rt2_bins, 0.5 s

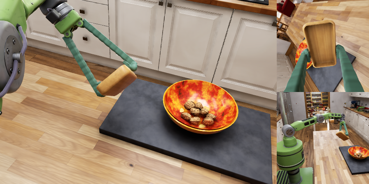R 753 95 214, -12 -75 -65, -61 57 -55, 95. Camera 229 -148 670, 71 24 -66, 35 -94 4

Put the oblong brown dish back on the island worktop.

0 140 188 105 187 92 92 100
